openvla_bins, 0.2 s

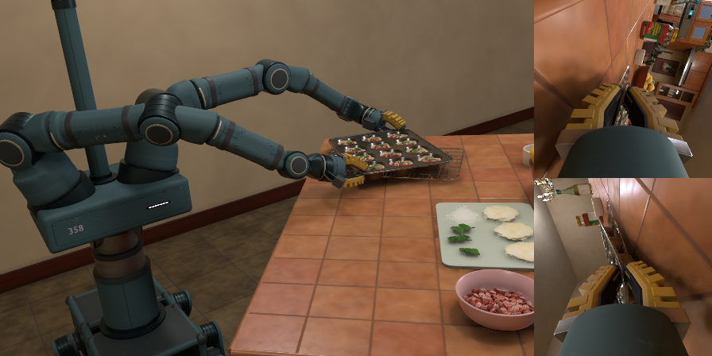R 245 -16 1443, 93 8 37, -17 96 22, 5. L 426 -154 1761, 77 41 -49, 12 -85 -52, 4. Camera 562, -10 -93 -35

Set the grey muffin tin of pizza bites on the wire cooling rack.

128 130 129 130 127 131 43 128 130 129 130 127 130 40
